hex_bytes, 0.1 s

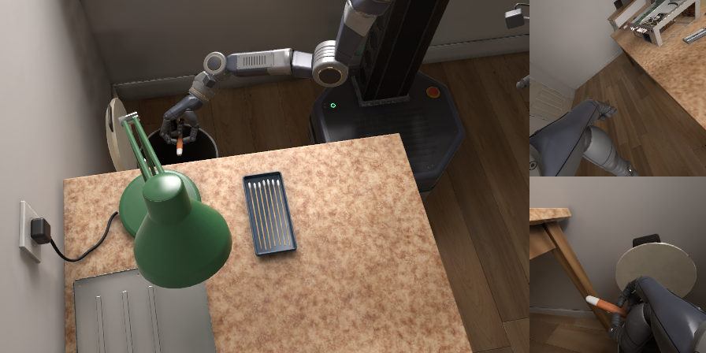R -192 1280 745, 4 60 -80, -100 -5 -9, 3, tips 18 33 106, 19 58 108, 7 44 66, -10 42 59, -22 41 53. L 527 825 567, 0 100 0, -25 0 97, 96, tips 15 12 123, 21 -106 124, 4 -106 125, -13 -107 122, -28 -104 102. Camera 1810, 3 89 46, 100 -3 0

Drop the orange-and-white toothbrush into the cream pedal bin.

6E284A84E7AB800872FE98008008008008008008008008007FF8087F4800800800800800800800800800000800800800800800800800800800800800800800800800
